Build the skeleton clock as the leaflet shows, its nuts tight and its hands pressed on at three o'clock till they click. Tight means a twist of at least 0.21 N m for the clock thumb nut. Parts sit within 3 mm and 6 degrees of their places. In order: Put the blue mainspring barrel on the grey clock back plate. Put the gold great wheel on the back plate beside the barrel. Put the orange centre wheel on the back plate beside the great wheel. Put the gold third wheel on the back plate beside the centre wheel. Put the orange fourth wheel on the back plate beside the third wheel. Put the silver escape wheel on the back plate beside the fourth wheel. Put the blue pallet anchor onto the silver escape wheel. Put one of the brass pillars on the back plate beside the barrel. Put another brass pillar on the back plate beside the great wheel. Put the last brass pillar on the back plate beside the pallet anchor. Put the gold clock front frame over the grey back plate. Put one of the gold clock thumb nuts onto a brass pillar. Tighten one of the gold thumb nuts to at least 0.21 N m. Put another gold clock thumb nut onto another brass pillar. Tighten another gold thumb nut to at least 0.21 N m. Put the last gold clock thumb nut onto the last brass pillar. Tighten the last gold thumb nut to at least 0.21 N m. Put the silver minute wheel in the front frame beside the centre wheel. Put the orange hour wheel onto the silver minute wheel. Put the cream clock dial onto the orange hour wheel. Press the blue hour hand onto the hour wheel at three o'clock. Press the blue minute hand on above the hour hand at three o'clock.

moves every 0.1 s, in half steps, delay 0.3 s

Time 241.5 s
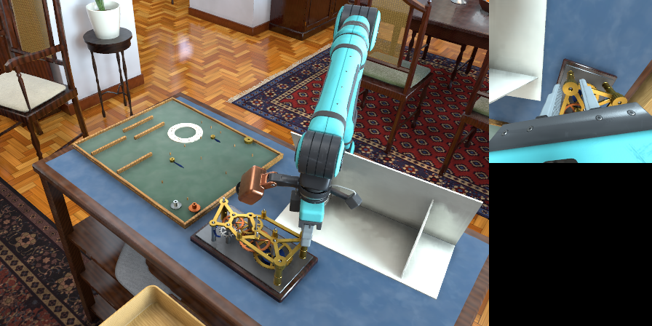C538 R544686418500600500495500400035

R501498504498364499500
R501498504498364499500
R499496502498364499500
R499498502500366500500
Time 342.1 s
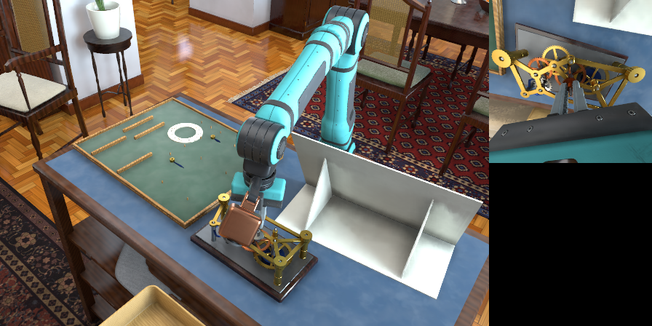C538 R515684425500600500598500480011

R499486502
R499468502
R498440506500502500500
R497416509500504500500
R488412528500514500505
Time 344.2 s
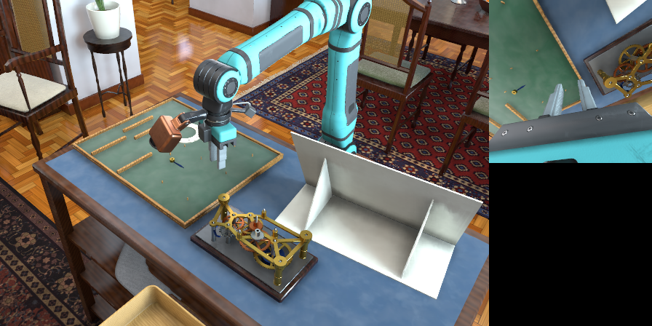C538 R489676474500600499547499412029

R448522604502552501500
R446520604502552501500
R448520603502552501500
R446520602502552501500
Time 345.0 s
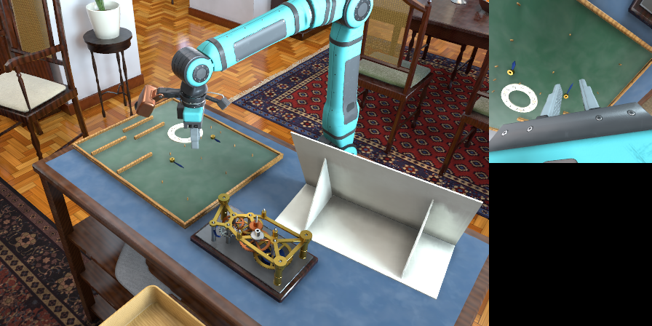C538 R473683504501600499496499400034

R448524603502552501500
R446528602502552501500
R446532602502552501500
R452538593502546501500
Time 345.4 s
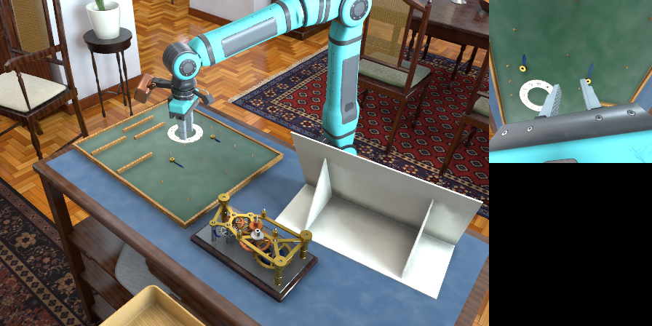C538 R463687522501600499465500406038

R462544576501536503500
R475538551501524503500
R488524528
R496510511
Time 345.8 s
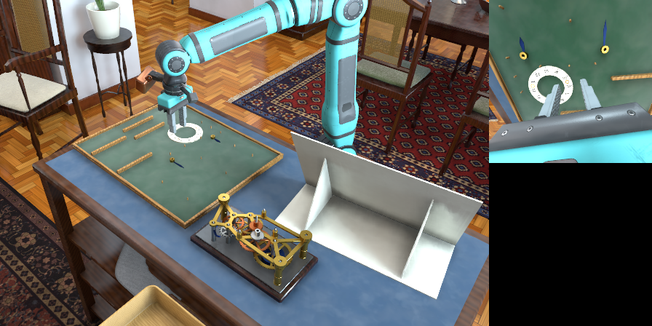C538 R456692536501600499444500417038

R501502503500502500500
hold
hold
R501514498500498500500
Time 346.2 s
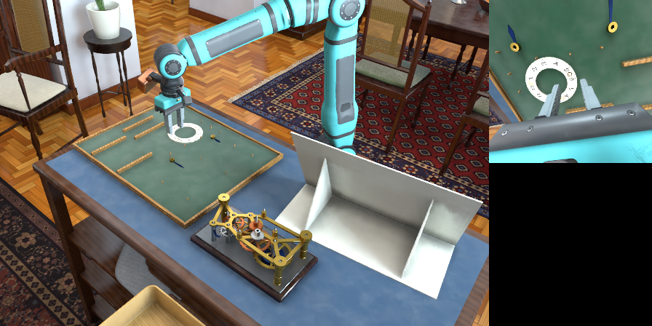C538 R453697541500600500437500422038

R501532498
R499548497
R499550497
R501534498
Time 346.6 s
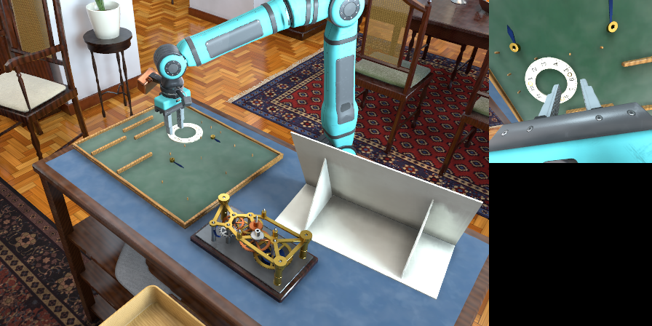C538 R453698540500600500437500422038

hold
hold
R502498501500500500462
R502498501
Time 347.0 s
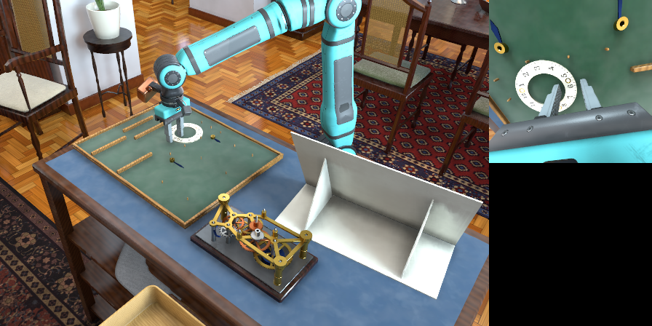C538 R452705540500600500438500422038

hold
hold
R502494501
R502478501
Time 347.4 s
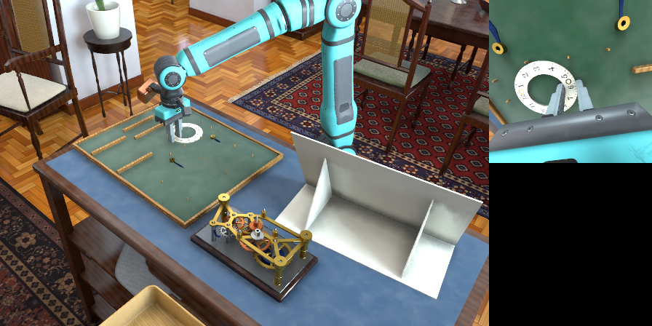C538 R452705540500600500438500422022

R504456499500498500500
R509426493500490500500
R514408484500482500500
R521412471502468501500
R527428461500460500500
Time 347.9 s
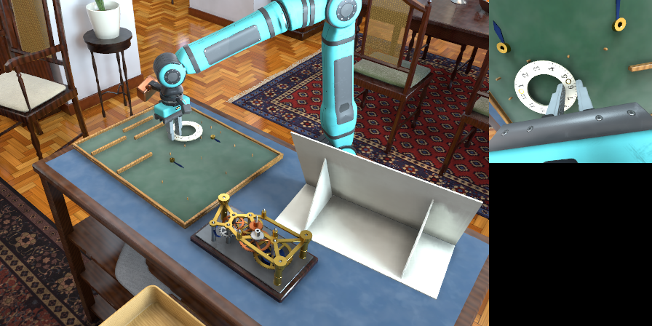C538 R453702540500600500438500422022

R531450454500452500500
R533464450500450500500
R535474451500448500500
R535478451500448500500
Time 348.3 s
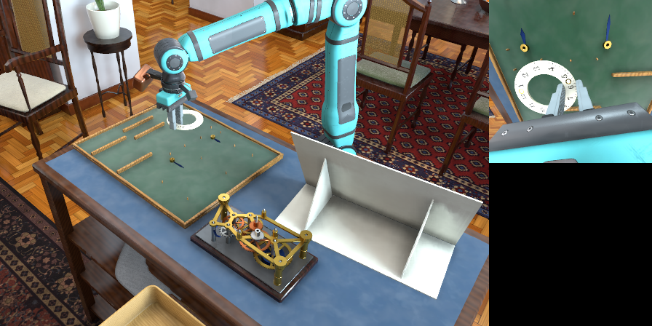C538 R455690535500600500452500412022

R535484451498448499500
R535486451498448499500
R535488451498448499500
R535488451500448500500
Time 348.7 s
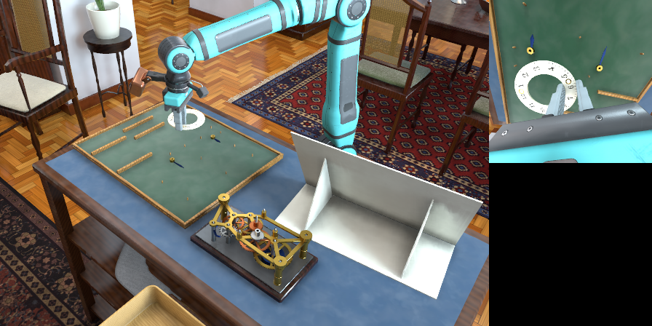C538 R461686527500600501482501402022

R535488449500448500500
R535488451500448500500
R535488449498448499500
R535488451498450499500
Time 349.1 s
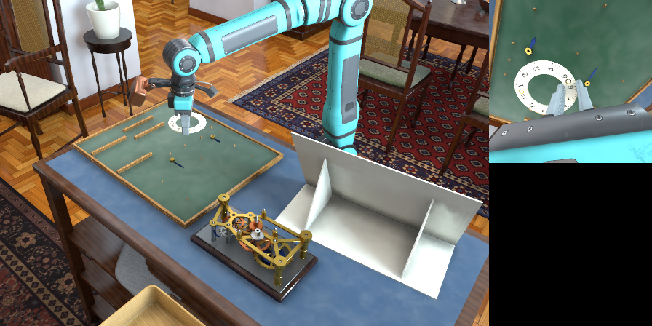C538 R465684520500600500507500400022

R535488451498450499500
R535488451500450500500
R535488449500448500500
R535490449500448500500
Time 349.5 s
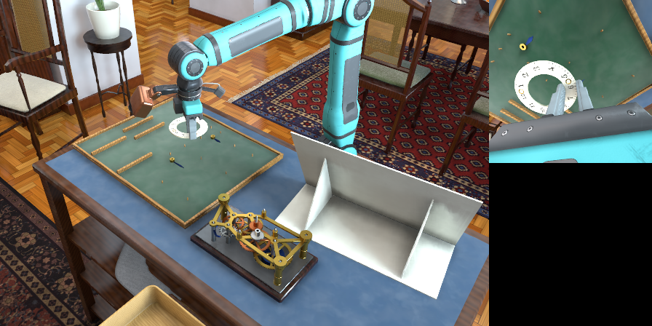C538 R470683512500600500534500406022

R535490449498448499500
R535488449498448499500
R536488447498448499500
R536488447500448500500
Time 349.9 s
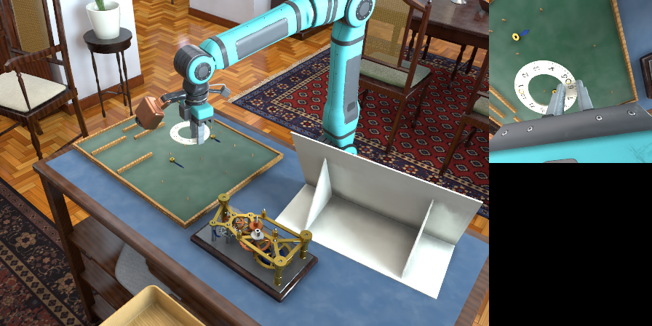C538 R476682503500600501562500421022

R539488446500448500500
R539488446500448500500
R541488445498448499500
R539488444498450499500
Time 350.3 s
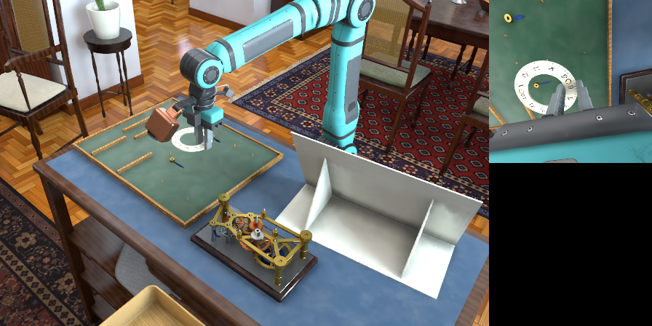C538 R481680496500600500579500439022

R540488442498450499500
R541486440500450500500
R543488439500448500500
R543488439500448500500
